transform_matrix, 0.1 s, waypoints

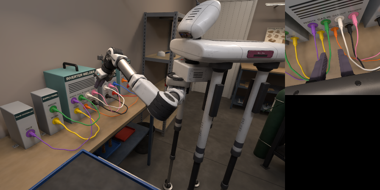R 690 -75 258, 44 -36 -82, -64 -77 0, 24. Base. Camera 610 783 558, -19 -90 -39, -98 19 3
matrix: 0.626 -0.643 0.441 0.690 -0.530 -0.766 -0.365 -0.075 0.572 -0.005 -0.820 0.258; gripper: 0.024
base: 0.000 0.000 0.000

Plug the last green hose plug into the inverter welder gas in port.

matrix: 0.626 -0.648 0.435 0.665 -0.532 -0.762 -0.369 -0.059 0.571 0.000 -0.821 0.275
